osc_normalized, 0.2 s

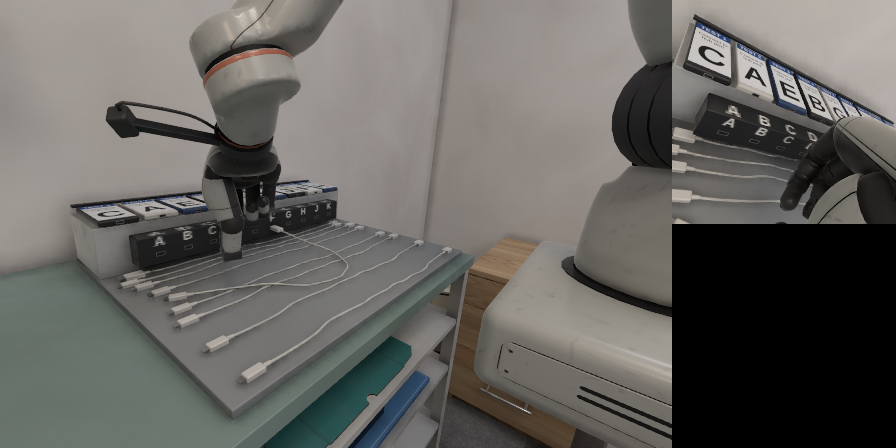R 553 205 68, 8 -6 -99, 87 -48 10, 4, tips 24 48 155, 25 85 157, 9 62 105, -14 57 94, -31 55 85. Base. Camera 122 465 254, 62 -74 -27, -76 -65 5

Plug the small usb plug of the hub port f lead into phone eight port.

[-0.021, 0.126, -0.051, -0.003, -0.012, 0.225, 0.94, 0.000, 0.000, 0.000, 0.000, 0.000, 0.000, 0.000, 0.000, 0.000, 0.000, 0.000, 0.000, 0.000, 0.000, 0.000, 0.000, 0.000, 0.000]
